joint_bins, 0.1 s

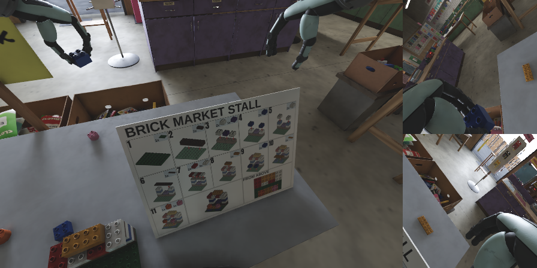R joints 89 68 -27 107 126 -120 73, 520 -197 1122, 0 0 -100, 91 42 0, 52, tips 13 7 104, 18 71 105, 3 71 105. L joints 84 67 -27 92 118 -103 34, 593 241 1100, 10 1 -99, -77 63 -7, 26, tips 13 -19 104, 17 -58 105, 3 -58 105. Torso joints 163. Base. Camera 201 -6 1272, 64 -6 -77, -7 -100 2

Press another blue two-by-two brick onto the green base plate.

128 130 129 131 130 128 130 164 128 128 128 128 128 128 128 128 128 128 130 129 131 129 128 130 35 128 128 128 128 128 128 128 128 128 128 118 125 128
